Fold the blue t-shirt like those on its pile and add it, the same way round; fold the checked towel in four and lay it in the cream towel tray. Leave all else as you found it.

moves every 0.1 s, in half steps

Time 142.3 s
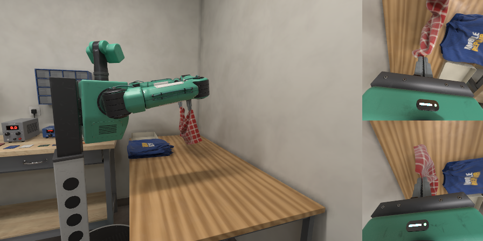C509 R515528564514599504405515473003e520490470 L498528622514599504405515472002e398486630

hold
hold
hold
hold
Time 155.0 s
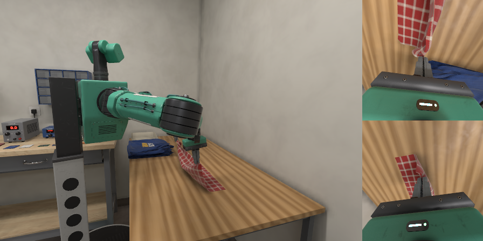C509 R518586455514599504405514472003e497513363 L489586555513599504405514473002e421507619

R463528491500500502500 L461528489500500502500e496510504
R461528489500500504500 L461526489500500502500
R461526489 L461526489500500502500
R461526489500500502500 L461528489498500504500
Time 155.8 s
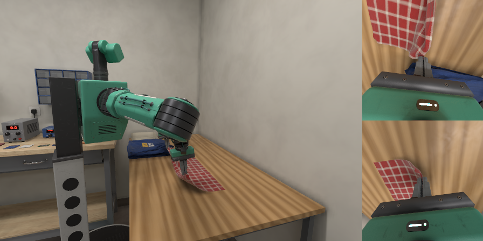C509 R502598451510599503405511472003e494515360 L474598550510599503404510472002e418513621

R474514494 L474514494
R482508497 L482510497
L490504497
R496500500 L494500500
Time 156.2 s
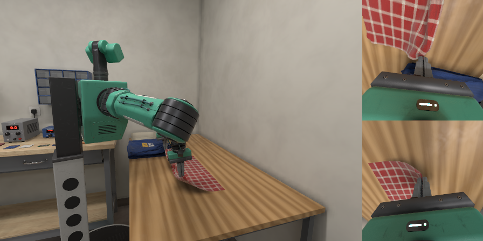C509 R500600450510599503404510472003e494515360 L471600550510599503404510472002e417515622

hold
hold
L498498500
hold
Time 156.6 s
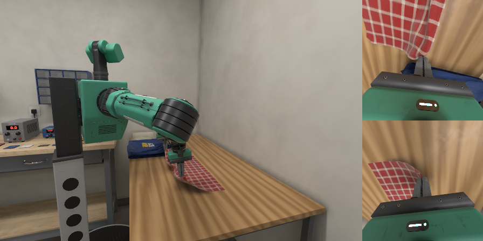C509 R500600450510599503404510472003e494515360 L471600550510599503404510472002e417515622

hold
hold
L500498502
hold
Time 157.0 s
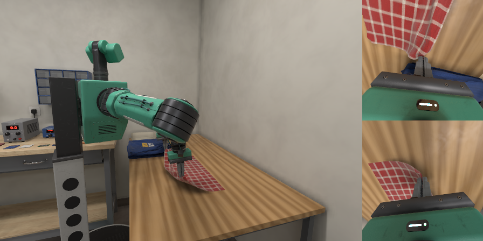C509 R500600450510599503404510472003e494515360 L471600550510599503404510472002e417515622

L498498500
hold
hold
hold
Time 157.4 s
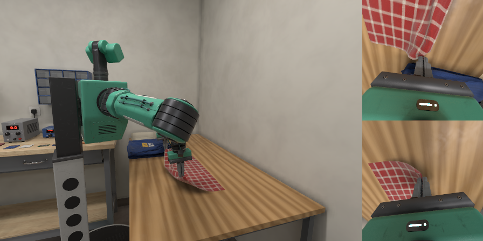C509 R500600450510599503405510472003e494515360 L471599550510599503404510472002e417515622

hold
hold
hold
hold
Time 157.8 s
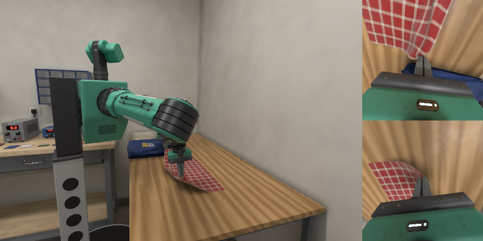C509 R500600450510599503405510472003e494515360 L471600550510599503404510472002e417515622

hold
hold
hold
R502490496500500502500 L500490502500500502500
R507480492 L504482504e502486500
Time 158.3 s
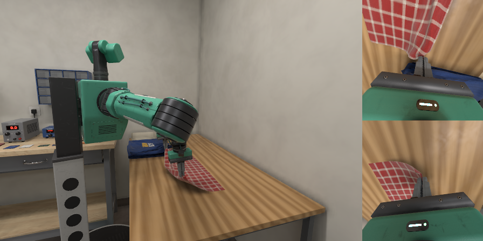C509 R500599449509600503404509472003e493515359 L471598550509600503404509472002e417515622

R515470489498500504500 L510472507498500504500e502478500
R521464488498500506500 L515466509498500506500
R531468492497500508500 L525468512497500508500
R536476499497500508500 L533474513497500508500
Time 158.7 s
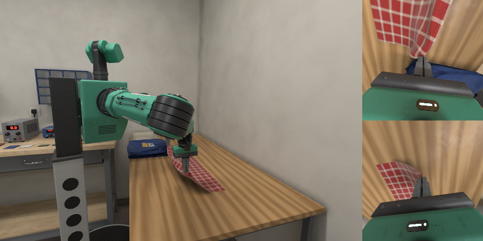C509 R505593447505600502404505472003e491513357 L475593551505600502404505472002e418510621

R540484505497500508500 L539482515497500508500
R542486507498500506500 L541488515498500506500
R539490509498500506500 L541492513498500506500
R539492509498500506500 L541494513498500506500
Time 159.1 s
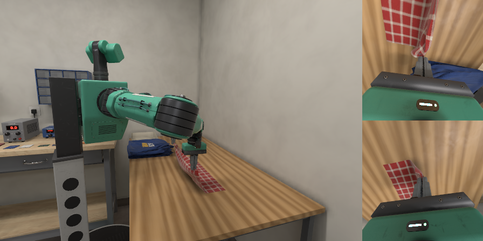C509 R515590449499600500404499472003e494513360 L486590555499600499404498472002e421510619

R539494511498500506500e526502522 L543494513500500506500
R539496511498500506500e528498526 L543496515500500506500
R539502513497500508500 L541502515497500508500
R537510511497500510500 L539512513497500508500e526512476
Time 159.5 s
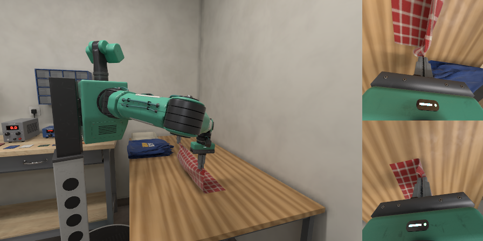C509 R524591451493600498404493472003e499514365 L495590558493600498404493472002e426511615

R535518511497500508500 L537520511497500508500e528514472
R533524511497500508500 L535524511497500508500
R531528510497500508500 L531528510497500508500
R529530510498500506500 L529530510497500508500
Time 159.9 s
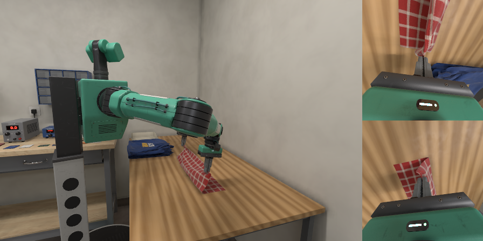C509 R532596453486599496405486472003e505515371 L503596560486599496405486472002e432515609

R529530510498500506500 L529532512497500508500
R529530510497500508500 L529530510497500508500
R527530508497500508500 L529532510500500506500
R525530508497500508500 L529532510500500506500
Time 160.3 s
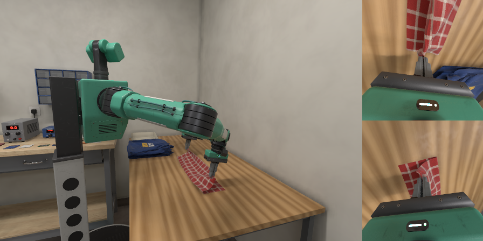C509 R539604455481598494406480473003e510518378 L510604562481598495406480473002e438521602

R523528508498500506500 L523530508498500506500
R519526508500500504500 L520524506498500506500
R514520505500500504500 L512520505
R508512503 L508512505500500502500
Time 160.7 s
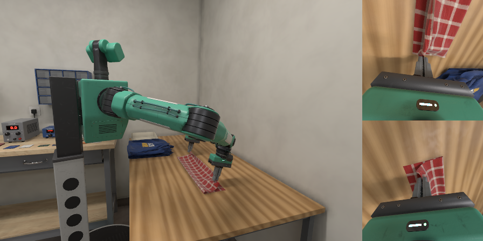C509 R543609456477597494407476473003e513521383 L515609563477597493407476473002e442527594

R502504502 L502506502
hold
hold
hold
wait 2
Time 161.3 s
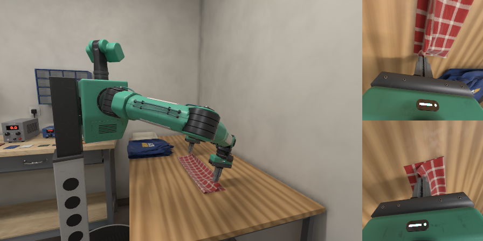C509 R543610456477597494407476473003e513522384 L515610563477597493407476473002e442527593

R500498500
hold
R498496502500500502500
hold
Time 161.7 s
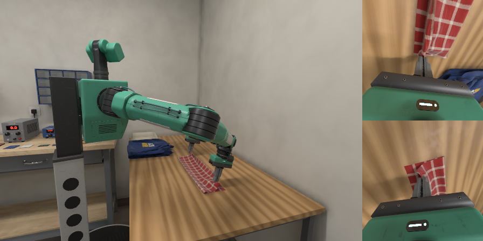C509 R544610457476597494407475473003e513522384 L515610563477597493407476473002e442527593

R498498500
hold
hold
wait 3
R500506502498500504500 L500508502500500506500
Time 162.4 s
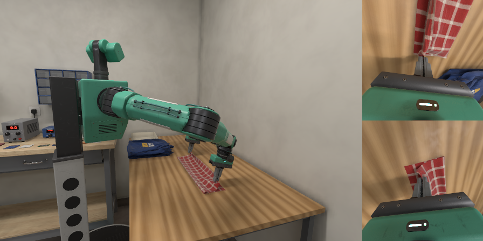C509 R544610456476597494407475473003e513522384 L515610564476597493407475473002e442527593

R502516502497500508500 L502518502497500510500
R502524502497500510500 L504524500497500510500
R502522502497500510500 L504520502497500508500
R500512502 L498512500498500506500
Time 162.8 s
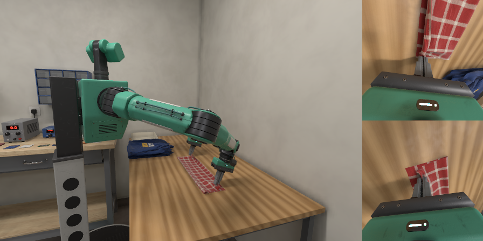C509 R545615457469595492409468474003e515524389 L517615564469595491409468474002e446532586

hold
R496496500 L496498502
hold
hold
